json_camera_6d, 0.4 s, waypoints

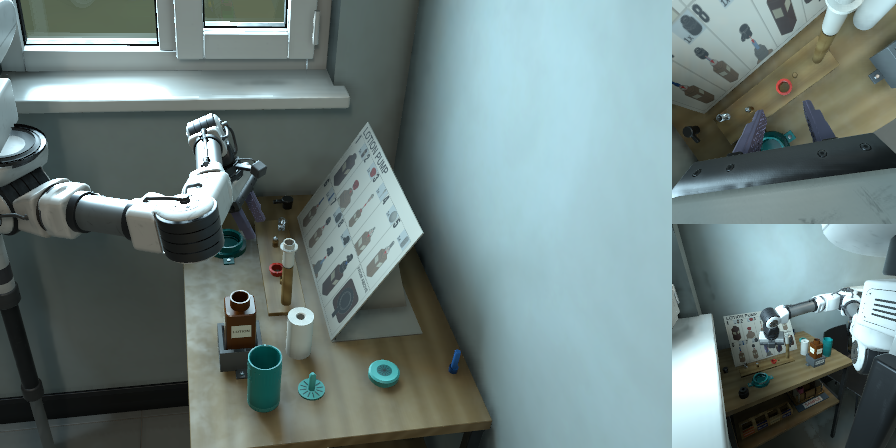R -172 2 1504, 36 80 48, -24 58 -78, 52. Base. Camera 1034, 8 -80 -59
{"arm": {"position": [-0.172, 0.002, 1.504], "rotation": [0.903, -0.164, -0.396, -0.237, 0.580, -0.780], "gripper": 0.052}, "base": [0.000, 0.000, 0.000]}

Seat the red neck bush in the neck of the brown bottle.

{"arm": {"position": [-0.120, 0.065, 1.534], "rotation": [0.898, -0.173, -0.404, -0.251, 0.552, -0.795], "gripper": 0.052}, "base": [0.000, 0.000, 0.000]}
